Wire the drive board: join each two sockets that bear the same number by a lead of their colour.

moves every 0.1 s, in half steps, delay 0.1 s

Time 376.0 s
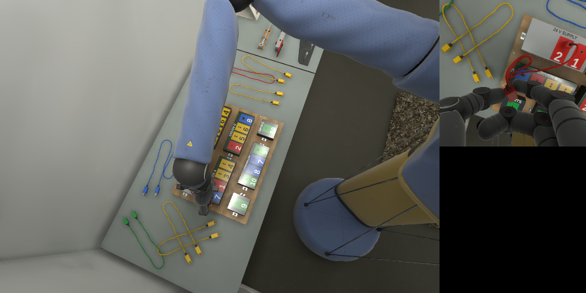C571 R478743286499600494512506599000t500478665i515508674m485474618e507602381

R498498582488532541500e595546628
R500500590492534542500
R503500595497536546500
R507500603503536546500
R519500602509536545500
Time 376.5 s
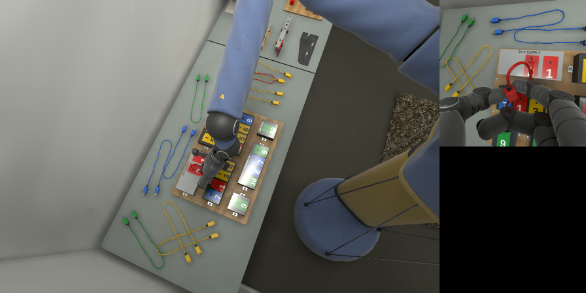C571 R476743307462592489534524591000t500478665i515508674m485474618e529613412

R533500600515534542500
R551500592516530538500
R565500579517526533500
R560502555513518524500
R544504528509510513500
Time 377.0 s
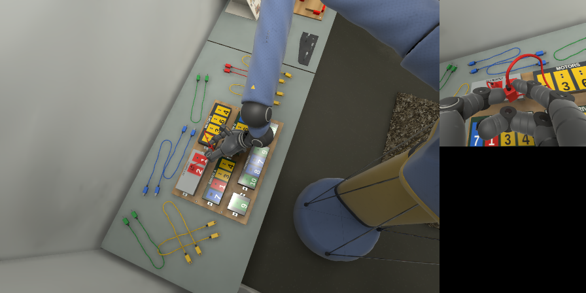C571 R484742333433573512548531582000t500478665i515508674m485474618e542619423

R534506516507506507500
R533504510507506507500
R533504510506506507500
R533504510505506505500e502504502
R538516515509506506500e490504492
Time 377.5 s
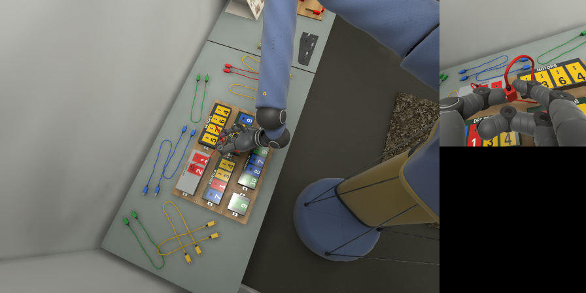C571 R493744340427566521551531580000t500478665i515508674m485474618e540619422

R549540519514508507500e448508455
R553560518518508507500
R538572507515504505500
R526576505515502503500
R510556500511500502500e457538448
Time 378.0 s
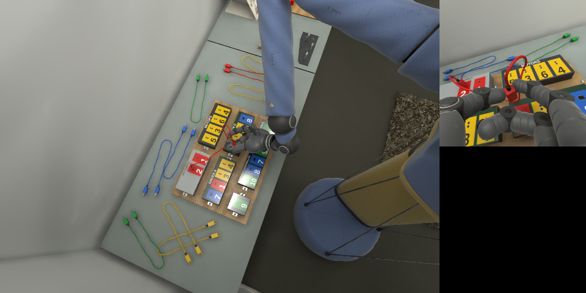C571 R502755345425559531554525581000t500478665i515508674m485474618e527622410

R504534501506500499500e488530482
R507514503e502514500
hold
hold
hold
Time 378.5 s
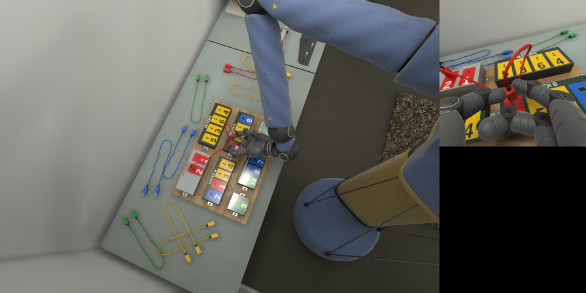C571 R504764345425557534553521582000t500478665i515508674m485474618e522629402

R500498498
hold
R502504498
R504512497498500502500
R503516495e489514484
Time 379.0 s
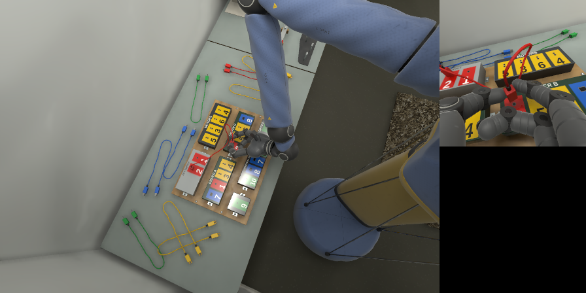C571 R503764345425557534553521582000t500478665i515508674m485474618e521629402

R501516496e491514487
R502510500e500510498
hold
hold
hold
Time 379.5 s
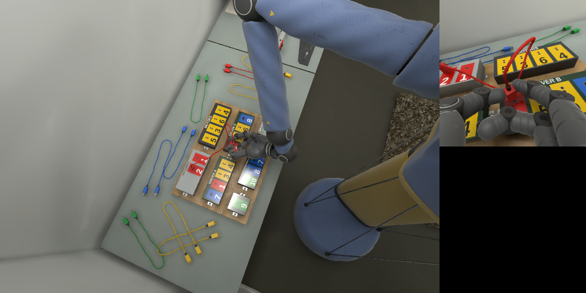C571 R503768345425556534553522582000t500478665i515508674m485474618e520632399

R504498499500500502500
R504500499e500504498
R504504499e500508498
R502504500e502508502
R500502500e500506500
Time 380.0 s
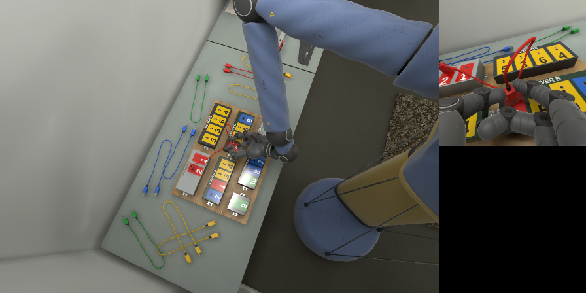C571 R503769345424556534553522582000t500478665i515508674m485474618e520633399

R500502500e505504505
Re503506504
R504500497
hold
hold
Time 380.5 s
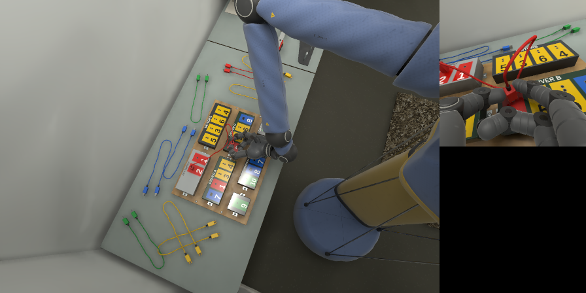C571 R503770345424556534553522582000t500478665i515508674m485474618e520635400

hold
R502498498510502500500
R502498498520502500500e511530506
R504498501526502499500
R504496499526500499500
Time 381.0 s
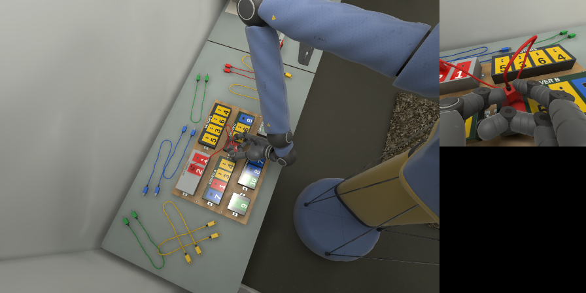C571 R503770345425553540554514583000t500478665i515508674m485474618e522638401

R502496500526500499500
R502496498528500498500
R504496499529500500500
R504496499529500500500
R504496499520500500500
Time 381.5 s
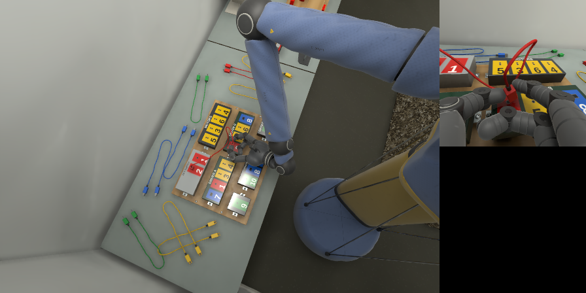C571 R503770345426542552554493584000t500478665i515508674m485474618e522647397

hold
R502496500502500502500
hold
hold
R502496500
R502492500
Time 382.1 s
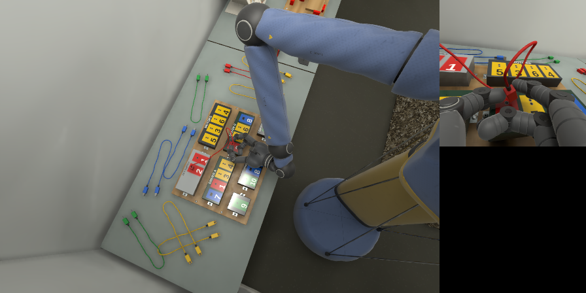C571 R503769345426539554554488583000t500478665i515508674m485474618e521651394

R504490499492500500500
R504492499482498500500
R504494501473496499500
R504494501471496500500
R502494500471496498500
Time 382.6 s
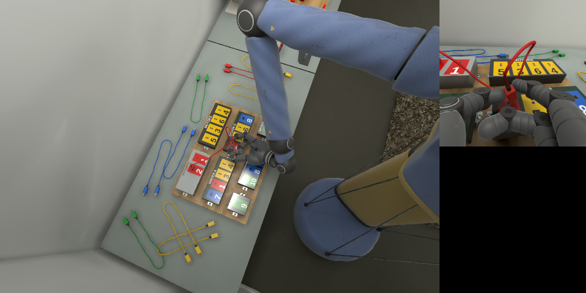C571 R503768345425546548553499585000t500478665i515508674m485474618e522646398

R502494500471496498500
R502494500473496499500
R504494499475496499500e497466505
R504496499479498498500
hold
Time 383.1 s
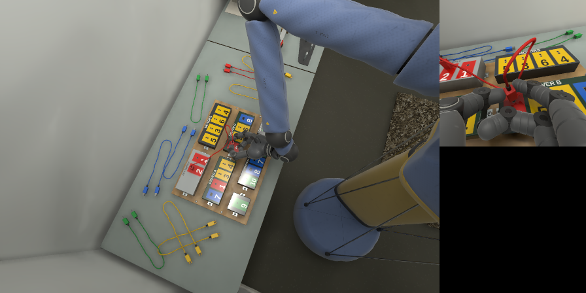C571 R503768345424557532550519585000t500478665i515508674m485474618e522635402

R502496500
hold
hold
hold
R503500495
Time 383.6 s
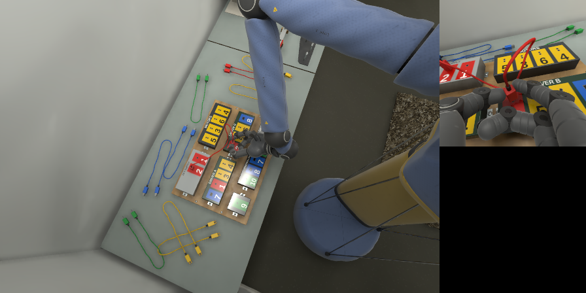C571 R504768345425558531550521584000t500478665i515508674m485474618e522633402

R503502495500502502500e497508496
R501502496e498512498
R502502498e500508498
R502502498e493506493
R501502496e492502491
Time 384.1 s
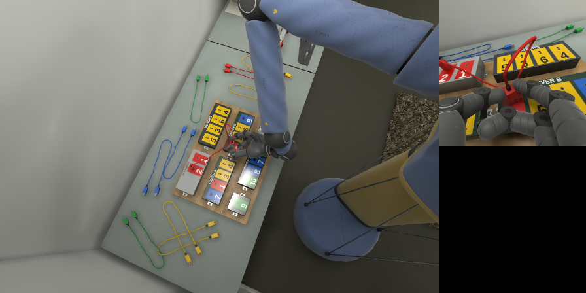C571 R503769345424557532551521584000t500478665i515508674m485474618e523635402

R501500496e490502492
R504500497e493502493
Re495500495
R504498497
hold
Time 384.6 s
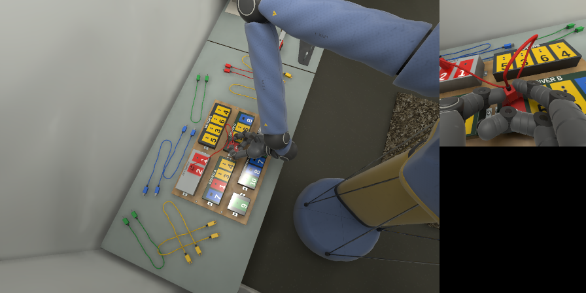C571 R503770345424557531551521584000t500478665i515508674m485474618e522636401

hold
hold
hold
R503496495
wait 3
R503498495500502502500
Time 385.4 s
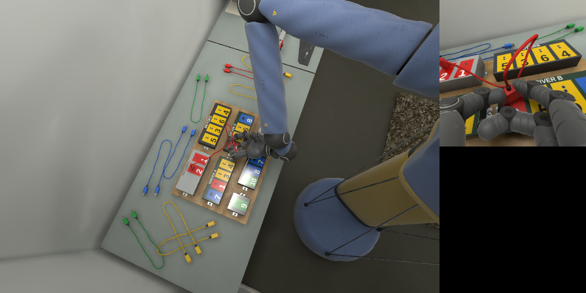C571 R503770345424557532551521584000t500478665i515508674m485474618e522636402

R503500495500504502500
R504502497500506502500
hold
R504500497500502500500
hold
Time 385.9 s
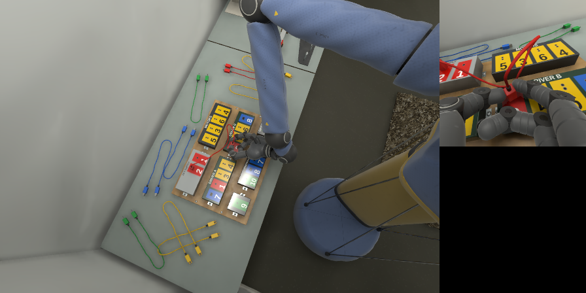C571 R503771345425557534553521582000t500478665i515508674m485474618e524638403

hold
hold
hold
R500496498496498493500
R500496498495498487500
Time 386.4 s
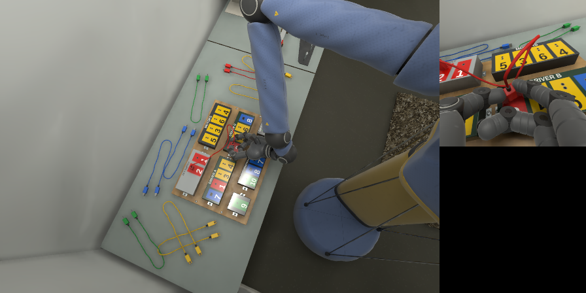C571 R503771345425557534554521582000t500478665i515507674m485474618e524638403

R502496502495498485500
R504496501495496485500e534482538
R498494498496496489500e529484533
R497496495
R497498495
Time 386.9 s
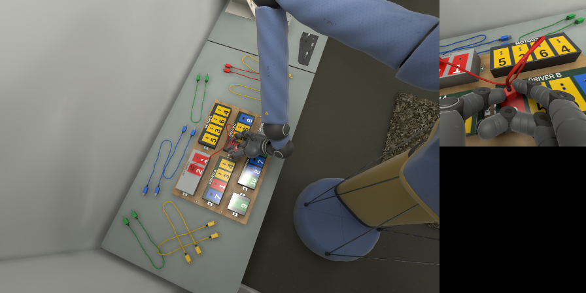C571 R503771345432567531554518582000t500478665i515507674m485474618e531634412

R498500492
R499500494
Rt500503501
R502498498t500505501
Rt500506501
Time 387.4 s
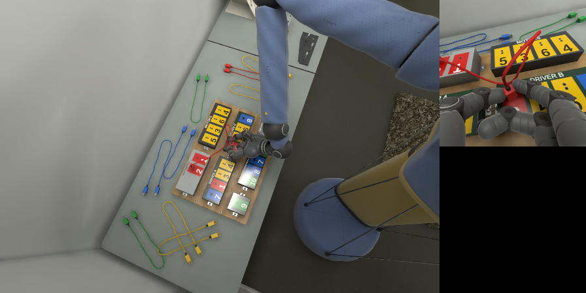C571 R503772345432567530554518582000t500478666i515507674m485474618e531634412

Rt500508500
Rt500508498
hold
hold
hold
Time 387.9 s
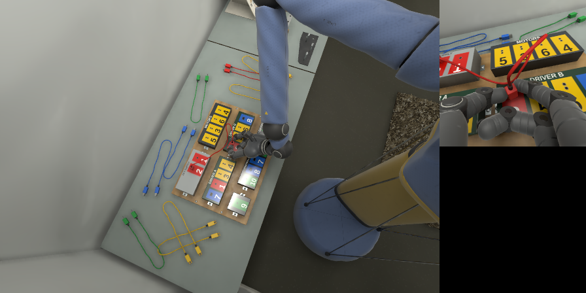C571 R503772345432567530554518582000t500481667i515510675m485474618e531634412

Rt500497500
Rt500496499
Rt500495498
hold
Rt500502497
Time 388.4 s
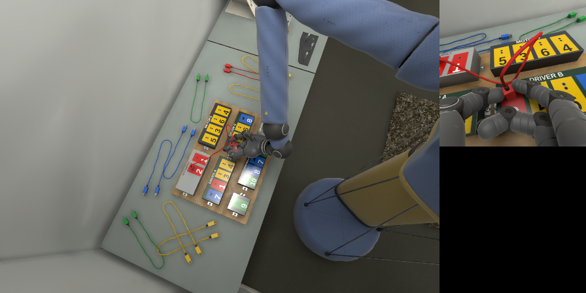C571 R503772345432567530554518582000t500475666i515506673m485474618e531634412

Rt500508496
hold
Rt500511503i500486492
Ri500483491
Rt500508503i500483490
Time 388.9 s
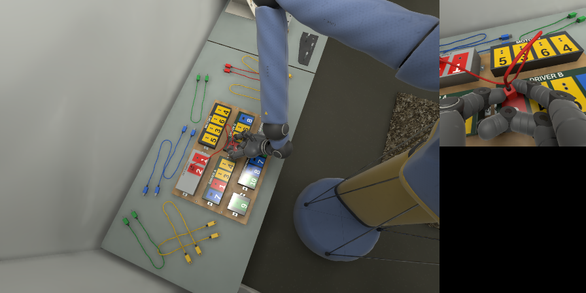C571 R503772345432567530554518582000t500478667i515507674m485474618e531634412

Rt500509499
hold
Rt500511496i500485492
hold
hold
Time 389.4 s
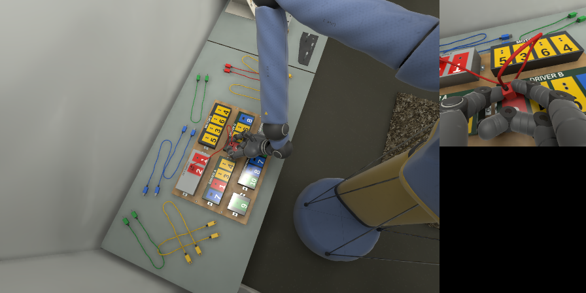C571 R503772345432567530554518582000t500477671i515506672m485474618e531634412

hold
hold
hold
hold
hold
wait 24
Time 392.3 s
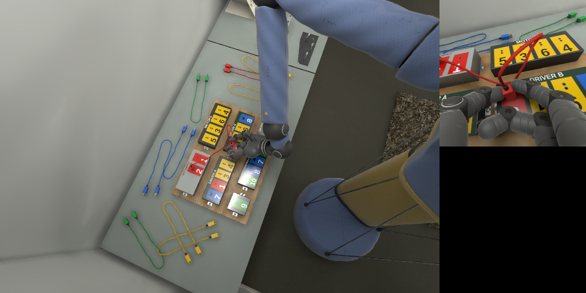C571 R503772345432567530554518582000t500477671i515506672m485474618e531634412

hold
hold
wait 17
Re501510496
hold
Re503516495
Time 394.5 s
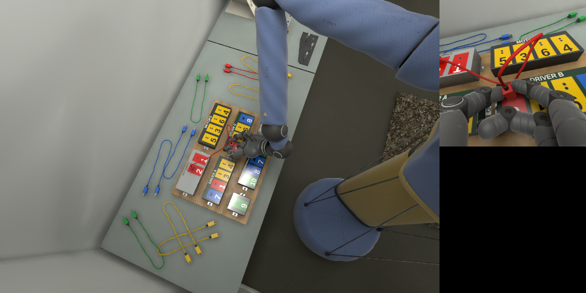C571 R503772345432567530554518582000t500477671i515506672m485474618e531634412

Re503518493
R504498499e503520493
R504498497498500500500
R504498499492500502500
R504496499486500503500
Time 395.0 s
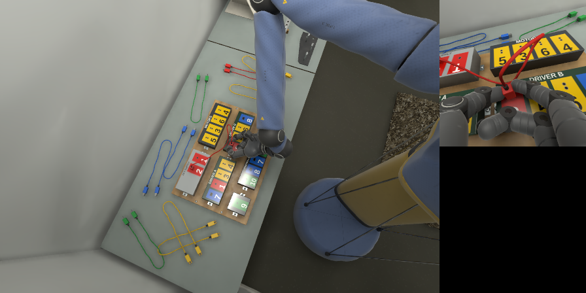C571 R503772345432567530554518582000t500477671i515506672m485474618e531638411

R506494501482500504500
R506488501482498504500
R506488501484498503500
R508492500t500507498
R509494502
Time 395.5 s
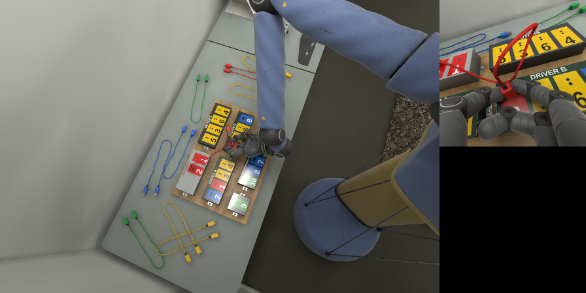C571 R502774345430567527555526579000t500477669i515506672m485474618e530639412

R509496504
R499498494500500500500
R497496496504500497500e497490495
Rt500506500e494488493
Rt500504499
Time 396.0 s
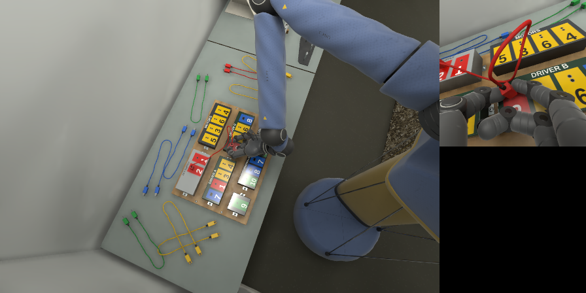C571 R502774344429566525555529578000t500478670i515507673m485474618e530642413

hold
hold
Rt500506498
Ri500486493
Rt500507499
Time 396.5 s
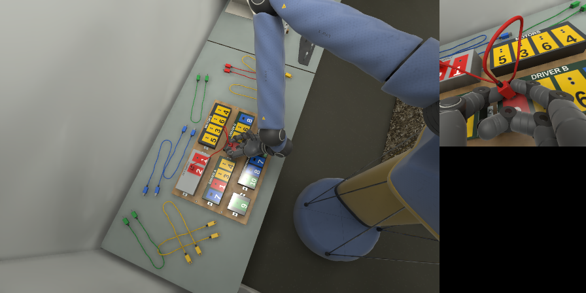C571 R502774345430566526555527579000t500475670i515505672m485474618e530641412

Ri500487493
R504492491e510498510
R504484491e526492525
R503472493e538484537
R502464491e543478538
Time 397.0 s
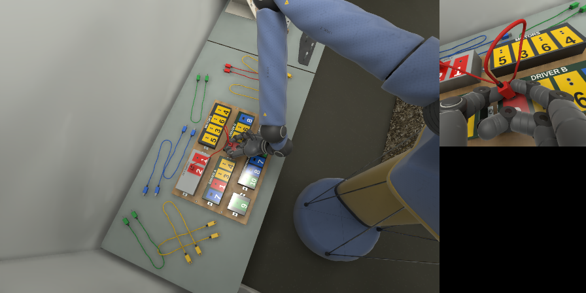C571 R502773345430566526555527579000t500475671i515505672m485474618e533640415

R504462489e537476533
R502462487e530480525
R497462486e520486516
R496466489e515490511
R495478497
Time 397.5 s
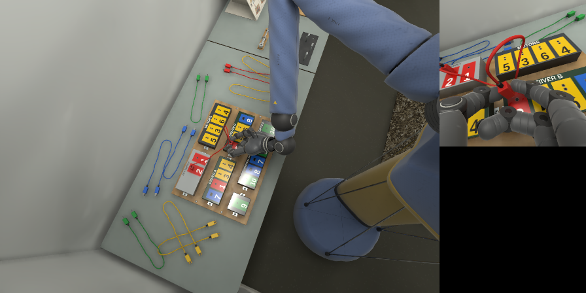C571 R503765344430567527555527579000t500475671i515505672m485474618e541636423

hold
hold
hold
hold
hold
R504498501
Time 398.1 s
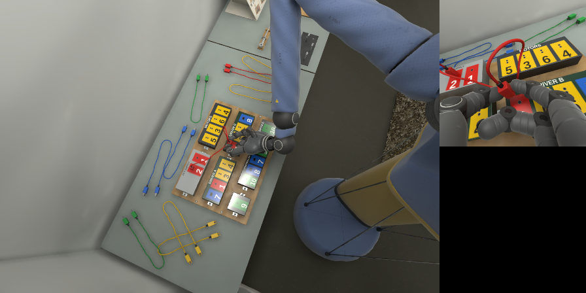C571 R502763344430566526555527579000t500475671i515505672m485474618e542635424

R507500503
R507500503
hold
hold
R504466497492500502500
R498434492483500506500
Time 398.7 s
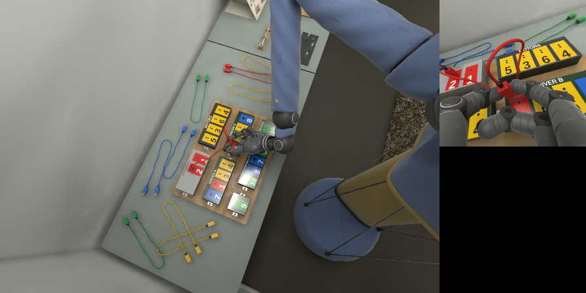C571 R502763344430566526555527579000t500475671i515505672m485474618e543634424

R489424478475496507500e569454547
R480432461469490506500e573462546
R468444445464486503500e567468539
R458456433459482500500e553472528
R452472424458480496500e537482519
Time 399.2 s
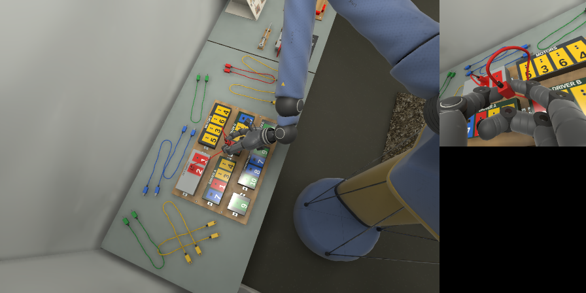C571 R497748336427568507550546573000t500475671i515505672m485474618e557625434

R449482423458478492500e523488512
R456494423458478486500e514496507
R460494424460478484500e504498501
R468500425463478479500e495506497
R475502426464476475500
